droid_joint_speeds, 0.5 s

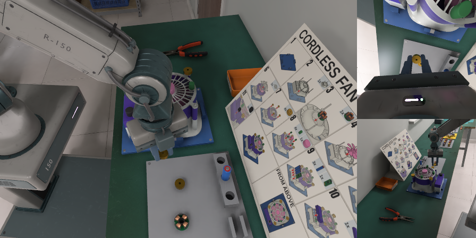R joints 30 23 26 109 -13 51 -118, 519 -71 77, 0 -1 -100, 85 52 -1, 22. Torso joints 365. Camera 605 -335 542, -10 61 -78, 99 10 -5

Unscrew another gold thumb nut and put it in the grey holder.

[-0.06, 0.15, -0.20, 0.15, -0.03, -0.32, 0.49, 1.00, 0.000]
